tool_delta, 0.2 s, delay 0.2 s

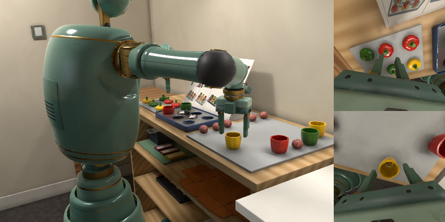R 209 371 998, 0 100 0, 85 0 -52, 74. L -13 354 1674, -1 100 0, -7 0 -100, 31. Base. Camera 1244, -2 27 96, 100 6 0

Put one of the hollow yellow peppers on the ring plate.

R500499518500500500479 L500500500 B500500500
